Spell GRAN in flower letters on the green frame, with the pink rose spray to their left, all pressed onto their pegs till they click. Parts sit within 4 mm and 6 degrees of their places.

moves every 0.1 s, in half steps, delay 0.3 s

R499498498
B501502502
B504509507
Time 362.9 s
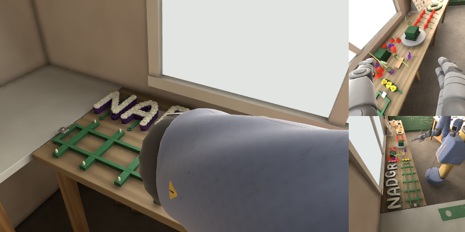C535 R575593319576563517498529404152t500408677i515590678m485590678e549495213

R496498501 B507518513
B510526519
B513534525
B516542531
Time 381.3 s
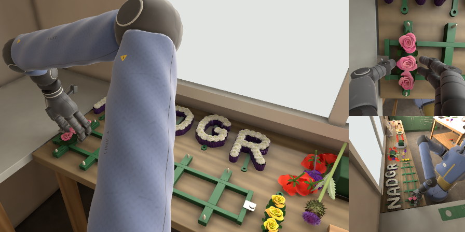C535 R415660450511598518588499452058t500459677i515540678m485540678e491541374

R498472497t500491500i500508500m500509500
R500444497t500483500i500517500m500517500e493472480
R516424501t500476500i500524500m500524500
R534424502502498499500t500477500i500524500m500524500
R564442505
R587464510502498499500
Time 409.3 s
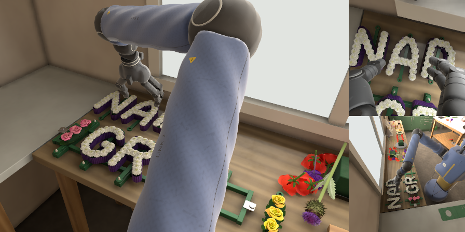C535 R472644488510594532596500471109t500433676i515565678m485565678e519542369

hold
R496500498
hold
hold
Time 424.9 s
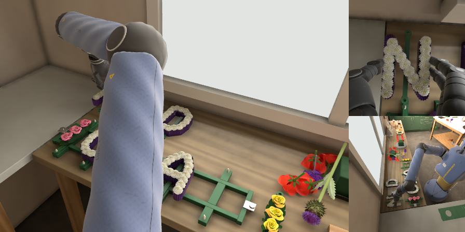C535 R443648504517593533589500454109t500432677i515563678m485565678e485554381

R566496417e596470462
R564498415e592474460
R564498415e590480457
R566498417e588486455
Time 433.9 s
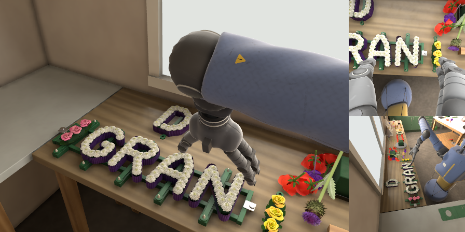C535 R529620376516593533589501454152t500408677i515591678m485591678e596538277

hold
hold
hold
hold
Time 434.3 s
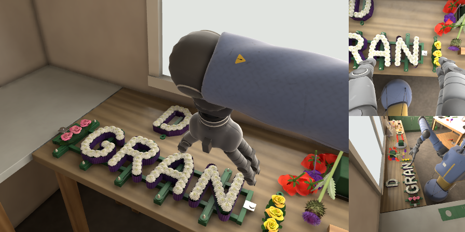C535 R529620376516593533589501454152t500408677i515591678m485591678e596538277

done
